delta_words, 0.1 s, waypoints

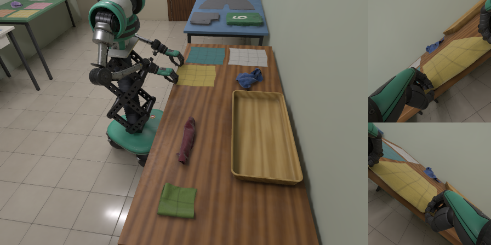R -101 892 1434, 40 92 -1, 92 -40 -3, 2, tips 16 43 120, 21 57 123, 4 63 124, -13 62 122, -27 64 110. L -66 892 1654, 38 92 -9, -89 39 23, 2, tips 16 -43 120, 20 -58 123, 4 -61 123, -13 -62 122, -28 -64 110. Base. Camera 1680, -2 66 75, 100 3 0

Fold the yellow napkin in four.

R tipaway 0 open 6t499496502i500503501m500500500r500498500l500497500 L right 1 tipaway 0 open 4t499505503i500497502m500498502r500503500l500503500 B500500500
